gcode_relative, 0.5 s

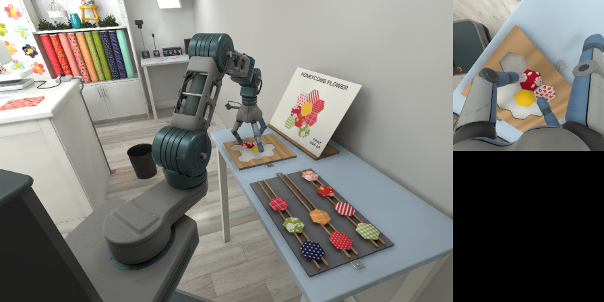R 646 -121 41, 0 0 -100, 59 -81 0, 58, tips 0 -38 158, 122 0 140, 0 39 157, -120 0 142. Base. Camera -216 -325 526, 80 29 -52, 31 -95 -4

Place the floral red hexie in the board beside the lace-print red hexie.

G91 G1 X-68.9 Y-93.8 Z12.4 A-0.1 B-0.5 C4.5 S59.3
M100 (index) 1.6 0.0 -1.7
M100 (ring) -3.4 0.0 -3.3
